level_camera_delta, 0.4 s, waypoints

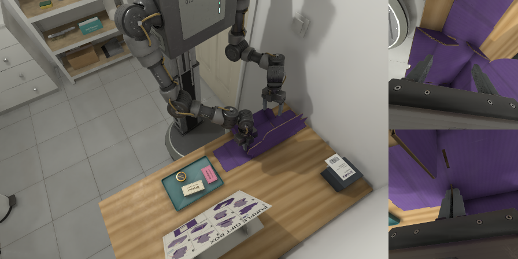R 205 1076 524, 12 97 -21, 88 0 48, 3. L 353 991 698, 8 93 -35, 67 -31 -67, 79. Base. Camera 1851, -5 86 51, 100 6 0

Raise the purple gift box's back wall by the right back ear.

R499503501501500500501 L509522530497523492500 B500500500
